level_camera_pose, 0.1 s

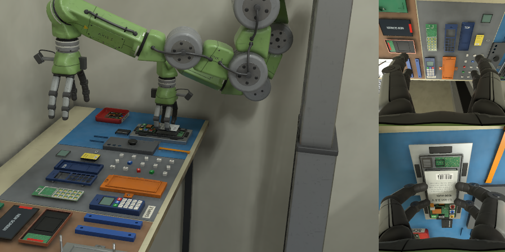R -53 717 1813, 0 100 0, -20 0 -98, 49, tips 18 -33 134, 18 32 134, -18 32 134, -18 -32 134. L -297 506 1409, 0 100 0, 20 0 98, 126, tips 18 74 147, 18 -74 147, -18 -74 147, -18 74 147. Base. Camera 1616, 1 37 93, 100 -4 0
R487679703500600500480500402049t500500500i500500500m500500500r500500500 L426626602500600500520500598126t500500500i500500500m500500500r500500500 B500500500

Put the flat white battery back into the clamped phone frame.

R487681703500600500480500402034t500513495i500480492m500480492r500519493 L426627602
